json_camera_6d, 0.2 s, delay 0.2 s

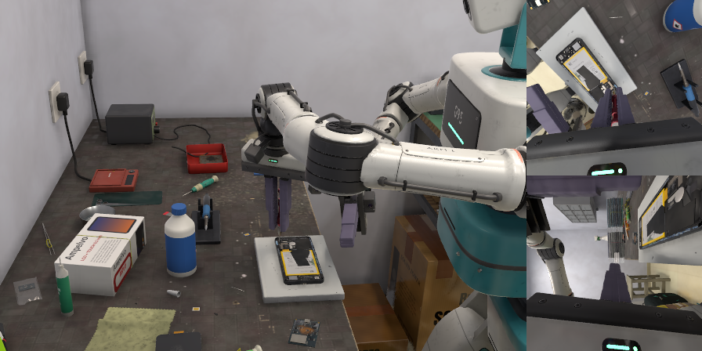R 154 117 1122, -20 44 -87, 15 89 42, 0. L 31 93 1206, 3 87 50, -93 -16 33, 11. Base. Camera 646, 1 -91 -41
{"right": {"position": [0.154, 0.117, 1.122], "rotation": [-0.968, 0.052, 0.246, 0.155, 0.894, 0.420], "gripper": 0.000}, "left": {"position": [0.031, 0.093, 1.206], "rotation": [-0.363, 0.475, -0.802, -0.932, -0.160, 0.327], "gripper": 0.011}, "base": [0.000, 0.000, 0.000]}

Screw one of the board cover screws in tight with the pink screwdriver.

{"right": {"position": [0.154, 0.117, 1.122], "rotation": [-0.968, 0.052, 0.246, 0.155, 0.894, 0.420], "gripper": 0.000}, "left": {"position": [0.029, 0.094, 1.210], "rotation": [-0.962, 0.193, -0.191, -0.254, -0.395, 0.883], "gripper": 0.000}, "base": [0.000, 0.000, 0.000]}
